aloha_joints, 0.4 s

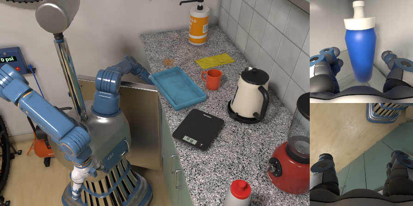R joints 7 0 -1 114 -22 64 -88, 359 -300 982, 0 0 -100, 0 100 0, 115, tips 0 -72 116, 15 70 117, -15 70 117. L joints 116 85 50 72 60 50 -71, 249 677 637, 96 26 -8, 26 -96 0, 84, tips 0 54 116, 15 -53 117, -15 -53 117. Torso joints 61. Camera 878 -595 1826, -44 61 -66, 83 56 -3
[2.020, 1.488, 0.865, 1.258, 1.043, 0.874, -1.238, 0.73, 0.000, 0.054, 0.116, 0.015, -0.053, 0.117, -0.015, -0.053, 0.117, 0.119, 0.008, -0.022, 1.997, -0.387, 1.117, -1.544, 1.00, 0.000, -0.072, 0.116, 0.015, 0.070, 0.117, -0.015, 0.070, 0.117, 0.061]

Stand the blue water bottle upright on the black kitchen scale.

[1.945, 1.512, 0.879, 1.189, 1.058, 0.848, -1.224, 0.74, 0.000, 0.054, 0.116, 0.015, -0.052, 0.117, -0.015, -0.053, 0.117, 0.119, 0.008, -0.022, 1.997, -0.387, 1.117, -1.544, 1.00, 0.000, -0.072, 0.116, 0.015, 0.070, 0.117, -0.015, 0.070, 0.117, 0.061]
